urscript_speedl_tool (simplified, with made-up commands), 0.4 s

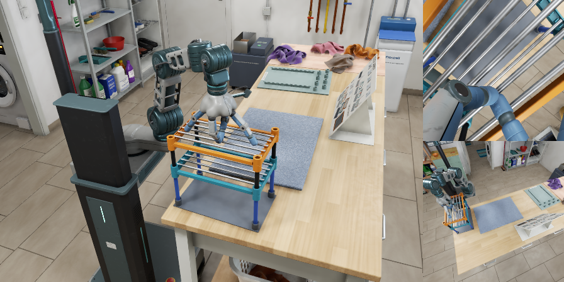R 1 636 995, 1 100 -1, -43 0 -90, 0, tips 0 -5 155, 115 0 145, 0 6 157, -115 0 145. Base. Camera 1812, -2 55 84, 100 4 0

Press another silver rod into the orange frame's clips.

speedl(in_tool([-0.004, -0.002, -0.069, 0.00, 0.00, 0.00]), a=5)
rq_move(255)
set_thumb([0.000, 0.000, 0.000])
set_index([0.003, 0.000, -0.003])
set_middle([0.000, 0.000, 0.000])
set_ring([-0.004, 0.000, -0.001])
set_base([0.000, 0.000, 0.000])
